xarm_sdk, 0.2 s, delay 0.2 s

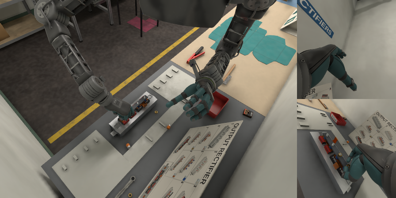R 371 -136 73, 1 0 -100, -10 99 0, 7, tips 18 31 107, 18 63 108, 6 44 71, -10 41 64. L 460 93 395, 77 -62 -15, -50 -44 -75, 96, tips 15 12 123, 21 -106 124, 4 -106 125, -13 -107 122. Base. Camera 745 87 805, -56 -16 -81, -30 95 3
right.set_servo_cartesian([371.0, -136.1, 73.0, -179.9, 0.6, -174.0])
right.set_gripper_position(66)
right.move_thumb(17.5, 31.1, 106.7)
right.move_index(17.6, 63.1, 108.3)
right.move_middle(6.2, 43.9, 70.8)
right.move_ring(-9.8, 40.5, 64.0)
left.set_servo_cartesian([460.2, 92.8, 394.8, -101.5, -40.4, -121.0])
left.set_gripper_position(850)
left.move_thumb(15.0, 12.0, 123.1)
left.move_index(21.1, -105.7, 124.2)
left.move_middle(4.0, -106.2, 125.3)
left.move_ring(-12.6, -106.9, 121.5)
base.move(0.0, 0.0, 0.0)

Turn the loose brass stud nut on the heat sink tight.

right.set_servo_cartesian([384.0, -147.6, 69.8, -179.9, 0.6, -174.1])
right.set_gripper_position(65)
right.move_thumb(17.5, 31.2, 106.7)
right.move_index(17.4, 63.0, 108.3)
right.move_middle(6.0, 43.5, 74.5)
right.move_ring(-9.8, 40.5, 66.1)
left.set_servo_cartesian([459.9, 92.6, 394.6, -101.5, -40.4, -120.9])
base.move(-0.1, 0.1, 0.0)
